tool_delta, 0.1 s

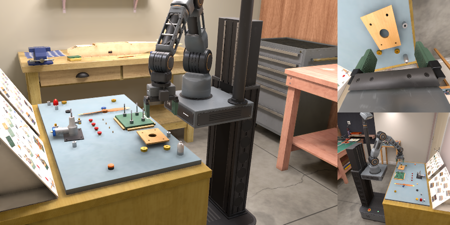R -20 417 1141, 1 100 0, 96 -1 29, 94. Base. Camera 550, 1 34 94, 100 -2 0

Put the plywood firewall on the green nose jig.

R510477535501500491500 B500500500
